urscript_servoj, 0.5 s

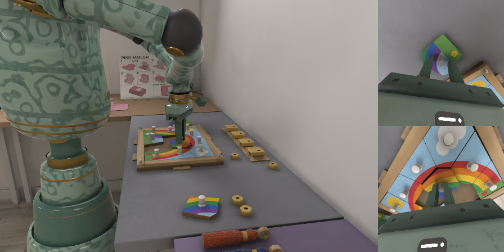R joints 78 15 -111 98 91 -81 145, 372 -30 46, 0 0 -100, -52 -85 0, 14. L joints 74 50 -107 101 88 -72 111, 409 265 30, 0 -1 -100, 54 -84 1, 36. Torso joints 373. Base. Camera 266 -912 357, 15 95 -29, 99 -16 -1
servoj([1.3639, 0.2542, -1.9392, 1.7017, 1.5961, -1.4062, 2.5273]) # right
rq_move(223) # right
servoj([1.3001, 0.8781, -1.8659, 1.7673, 1.5424, -1.2518, 1.9328]) # left
rq_move(172) # left
set_torso([0.373])
set_base([0.000, 0.000, 0.0000])

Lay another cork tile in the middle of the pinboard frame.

servoj([1.3535, 0.2538, -1.9388, 1.6827, 1.5900, -1.3978, 2.5089]) # right
rq_move(187) # right
servoj([1.2952, 0.8760, -1.8658, 1.7626, 1.5387, -1.2466, 1.9302]) # left
rq_move(253) # left
